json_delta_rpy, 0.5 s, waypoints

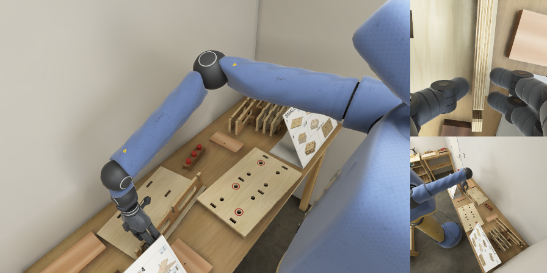R 617 294 104, -8 -2 -100, -97 -25 8, 21, tips 0 -22 177, 15 22 178, -15 22 178. Base. Camera 45 472 1083, 56 -49 -67, -70 -72 -5

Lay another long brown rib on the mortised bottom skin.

{"arm": {"position": {"x": 15.8, "y": -59.9, "z": 48.1}, "grip": 0.15, "thumb": {"thumb_x": 0.0, "thumb_y": -0.8, "thumb_z": 0.0}, "index": {"index_x": 0.0, "index_y": 0.2, "index_z": 0.0}, "middle": {"middle_x": 0.0, "middle_y": 0.2, "middle_z": 0.0}}, "base": {"forward": 0.0, "left": -0.1, "turn_left": 0.0}}
